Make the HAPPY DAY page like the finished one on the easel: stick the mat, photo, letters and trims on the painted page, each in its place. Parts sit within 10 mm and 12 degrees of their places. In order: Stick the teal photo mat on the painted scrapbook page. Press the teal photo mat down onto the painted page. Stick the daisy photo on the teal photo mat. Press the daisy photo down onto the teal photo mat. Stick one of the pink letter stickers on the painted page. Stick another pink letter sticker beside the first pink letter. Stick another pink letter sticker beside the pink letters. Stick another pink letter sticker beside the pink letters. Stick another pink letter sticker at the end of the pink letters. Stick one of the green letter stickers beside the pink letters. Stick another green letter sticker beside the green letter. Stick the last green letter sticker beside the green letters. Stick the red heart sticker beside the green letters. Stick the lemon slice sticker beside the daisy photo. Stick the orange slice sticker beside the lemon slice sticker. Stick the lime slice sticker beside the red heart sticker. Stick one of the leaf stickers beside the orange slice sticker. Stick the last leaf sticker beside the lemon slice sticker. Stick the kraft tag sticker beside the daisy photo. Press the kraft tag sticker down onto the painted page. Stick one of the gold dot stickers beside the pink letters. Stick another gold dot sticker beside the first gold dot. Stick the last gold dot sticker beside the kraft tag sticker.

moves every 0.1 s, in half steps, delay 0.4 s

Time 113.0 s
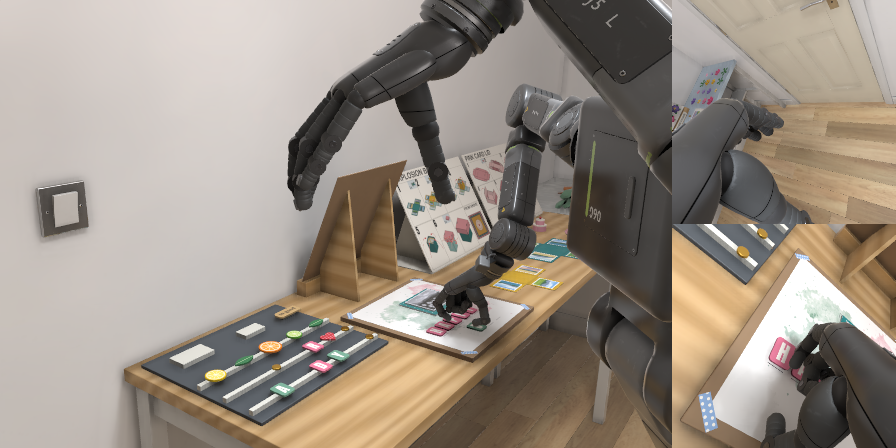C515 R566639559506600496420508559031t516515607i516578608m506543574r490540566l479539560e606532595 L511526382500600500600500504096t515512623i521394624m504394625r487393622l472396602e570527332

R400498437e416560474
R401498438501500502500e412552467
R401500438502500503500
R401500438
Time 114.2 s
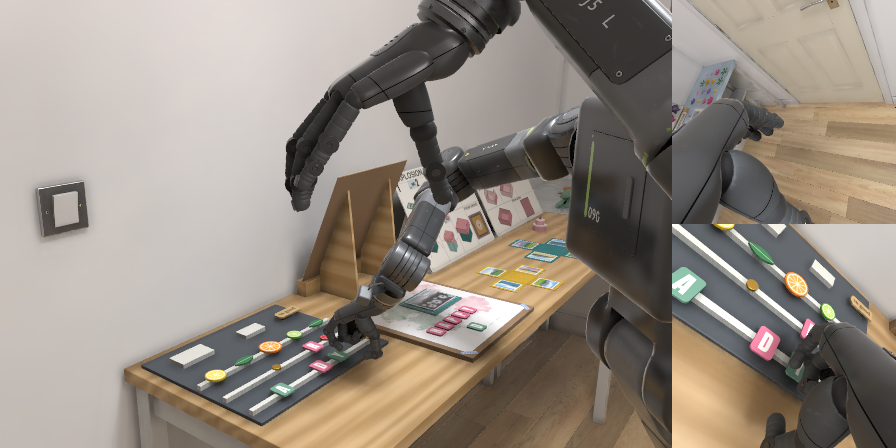C515 R507639523503600498420503559031t516515607i516578608m506543574r490540566l479539560e560562574 L511527382500600500600500504096t515512623i521394624m504394625r487393622l472396602e570527332

R427514453e458516434
R446518465499500503500
R471518483
R490516495
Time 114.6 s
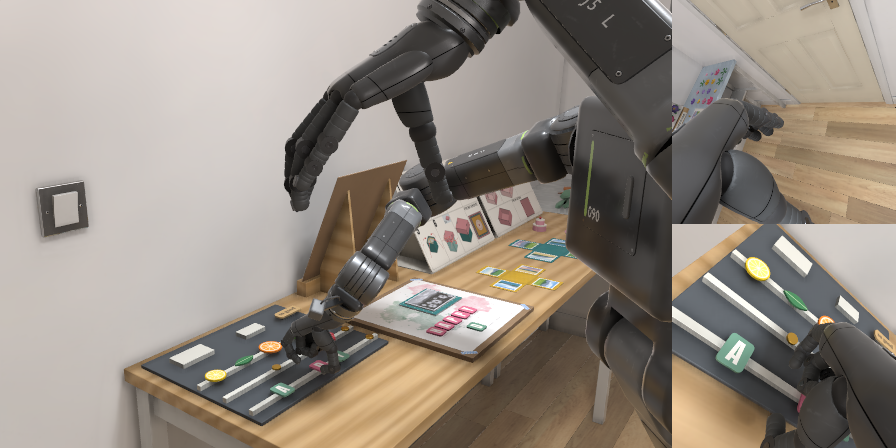C515 R488640511502600500420502559031t516515607i516578608m506543574r490540566l479539560e548566560 L511527382500600500600500504096t515512623i521394624m504394625r487393622l472396602e570527332

R501508502
hold
hold
hold
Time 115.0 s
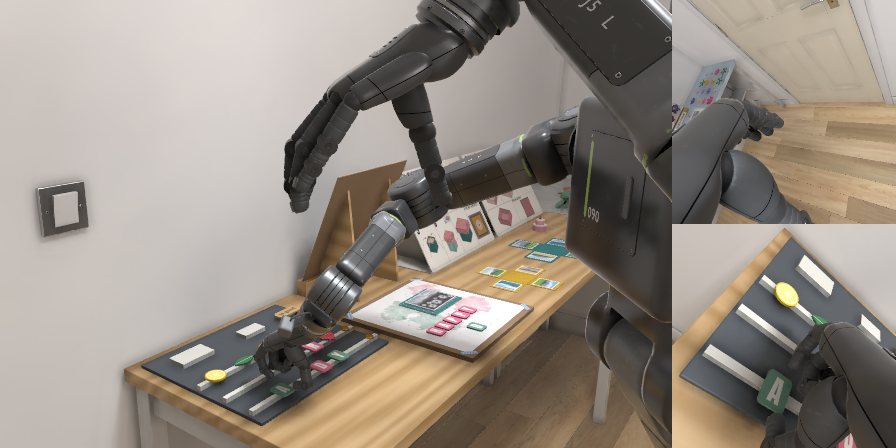C515 R480644506501600499420501559031t516515607i516578608m506543574r490540566l479539560e544568552 L511527382500600500600500504096t515512623i521394624m504394625r487393622l472396602e570527332

hold
hold
R503498505
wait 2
R503498501
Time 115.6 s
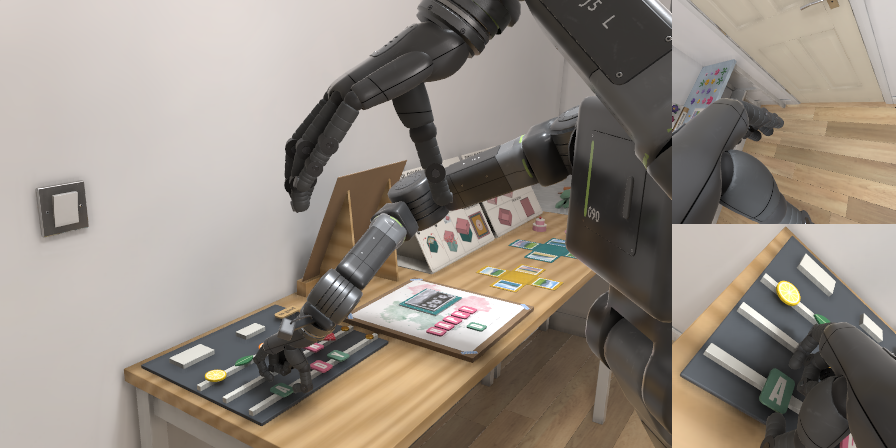C515 R480644506501600499420501559031t516515607i516578608m506543574r490540566l479539560e544569552 L511527382500600500600500504096t515512623i521394624m504394625r487393622l472396602e570527332

hold
hold
R501506502t501505499i501495500
R498514501
R498512501i500495500
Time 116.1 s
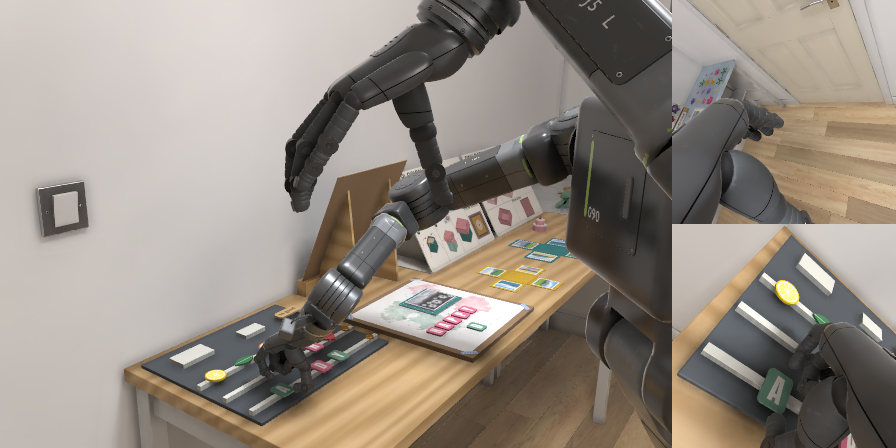C515 R480644507501600499420501559031t516515607i516578608m506543574r490540566l479539560e544569553 L511527382500600500600500504096t515512623i521394624m504394625r487393622l472396602e570527332

R501504502t500504500i500495500
R501498502501502502500i501495500
Ri501495500
R503498501t499497500i500499500
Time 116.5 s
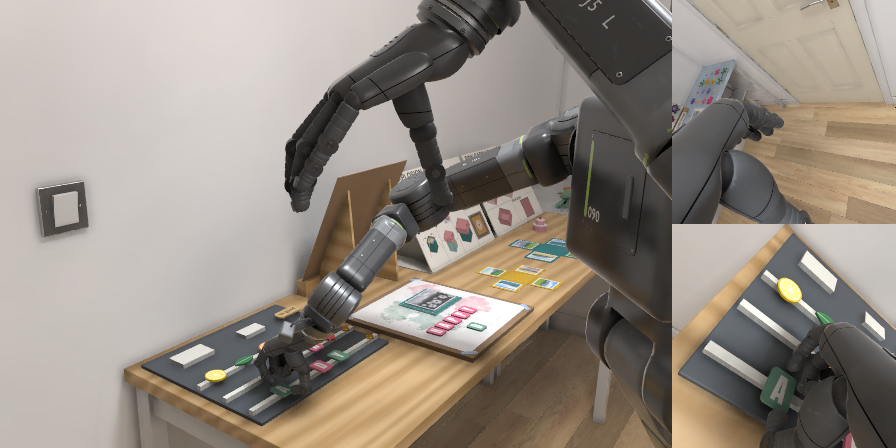C515 R480647507501600499420501559024t517520606i517574608m506543574r490540566l479539560e544570552 L511527382500600500600500504096t515512623i521394624m504394625r487393622l472396602e570527332

Rt500500499i500498499r500500499
Rt500502499i500497498m500500497r500500497l500501498
Rl501500497
Rt501503500i501495499m500500497r500500497l501500497
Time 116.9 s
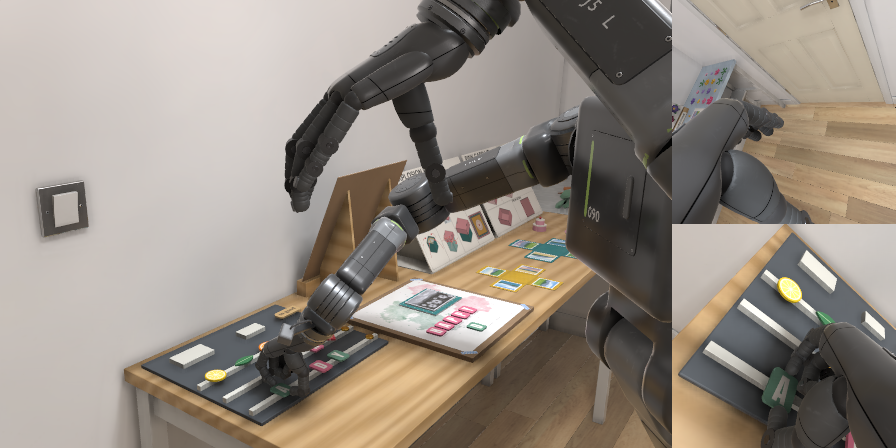C515 R480646507500600500420500560022t516520606i517570608m506543574r490540566l479539560e544570552 L511527382500600500600500504096t515512623i521394624m504394625r487393622l472396602e570527332

Rt500504499i501494498m500500497r500500497l501500497
Ri501493498m500500497r500500497
Rt500504499m500500497r500500497l500500498
Rm500500497r500501497l500500498
R501498502
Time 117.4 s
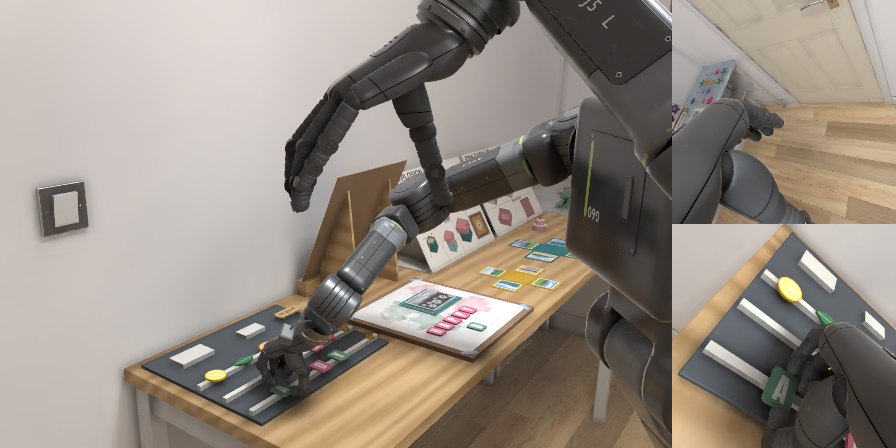C515 R480646507500600500420500560020t517522606i517570608m506543570r490540562l479539556e544570552 L511527382500600500600500504096t515512623i521394624m504394625r487393622l472396602e570527332

R501492502m500500497r500501498l500501498
R505482504
R517470513
R534462526t500505498m500501498r500501499l500501499
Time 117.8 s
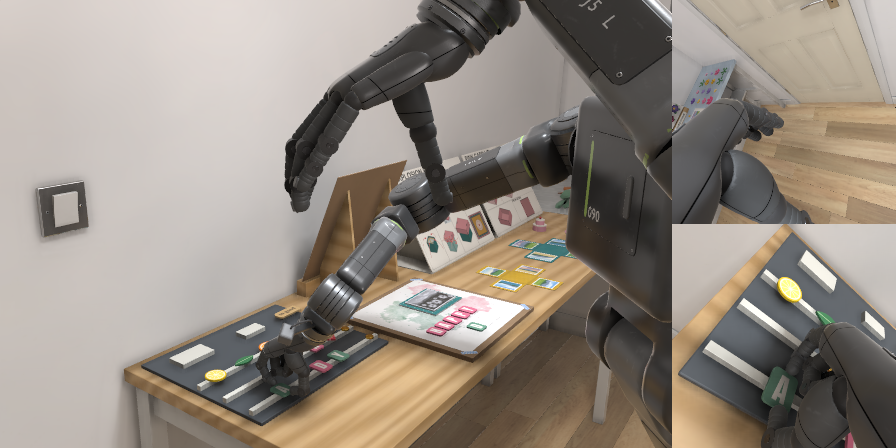C515 R480646507500600500420500560020t516522607i517570608m506543566r490540559l479539554e544570552 L511527382500600500600500504096t515512623i521394624m504394625r487393622l472396602e570527332

R560466545e531474563
R584476561e548474579
R598488572m500501499r499501499l500501499e563476584
R602492576e572478580
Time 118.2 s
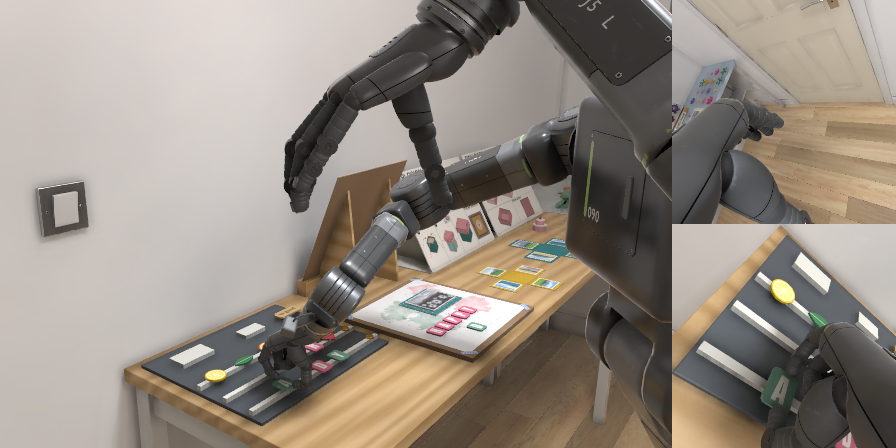C515 R483642509500600500420500560020t517522607i517570608m506544564r490541557l478540552e546568556 L510527382500600500600500504096t515512623i521394624m504394625r487393622l472396602e570527332

R601494574e576474575
R603496573e579470569
R602498571e582464565
R600498572
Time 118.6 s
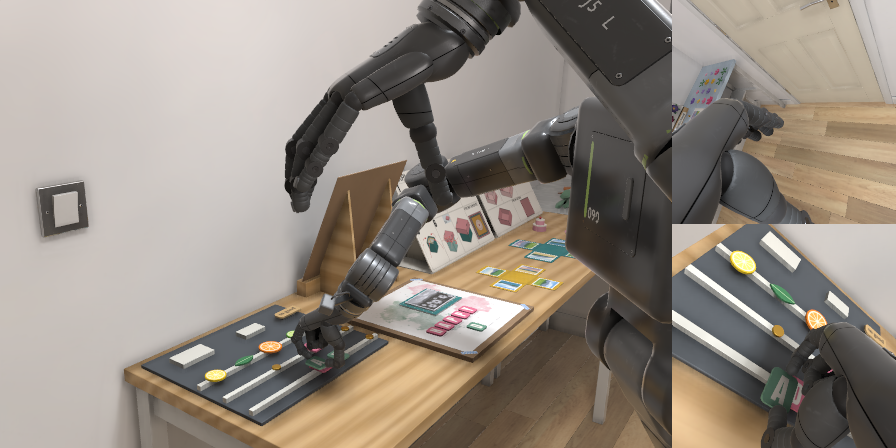C515 R500638522500600500420500560021t517522607i517570608m506545562r490542556l478542551e557563572 L511527382500600500600500504096t515512623i521394624m504394625r487393622l472396602e570527332

R601500574
R603500573
R600498572
R600498572
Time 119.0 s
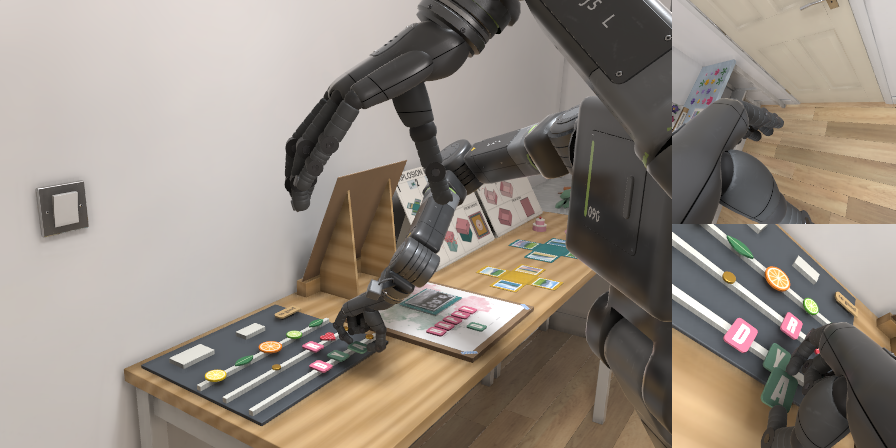C515 R520638536500600500420500560021t517522607i517570608m506545562r490542556l478542551e573556585 L511527382500600500600500504096t515512623i521394624m504394625r487393622l472396602e570527332

R600498572
R602500571
R600500572
R600502572499502498500
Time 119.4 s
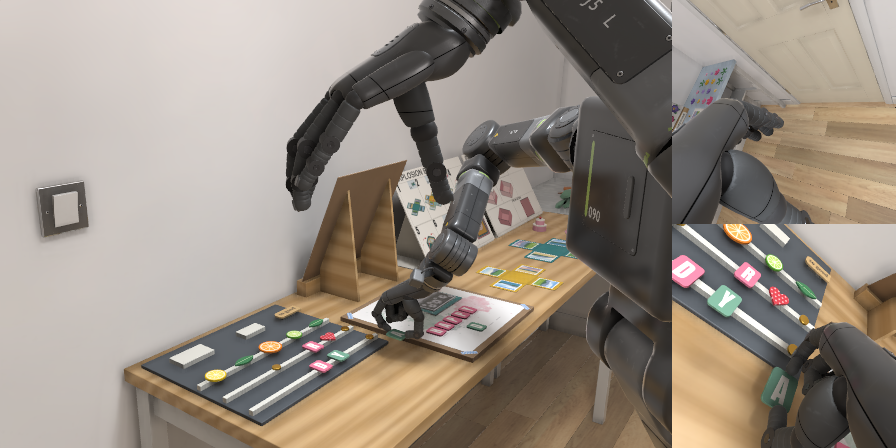C515 R540638550500600500420500560021t517522607i517570608m506545562r490542556l478542551e592546593 L511527382500600500600500504096t515512623i521394624m504394625r487393622l472396602e570527332

R600502572
R599502571e552440494
R600502572e549446491
R597506570e541458491
